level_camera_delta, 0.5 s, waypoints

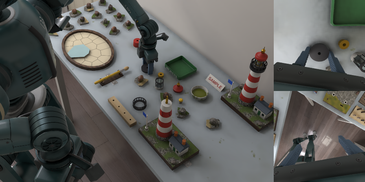R -151 674 345, 0 100 0, -26 0 -97, 110. L 41 1035 1102, 0 100 0, 33 0 -94, 54. Base. Camera 1850, 0 73 68, 100 1 0

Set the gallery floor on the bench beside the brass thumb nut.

R500500500 L500501500500500500514 B500500500
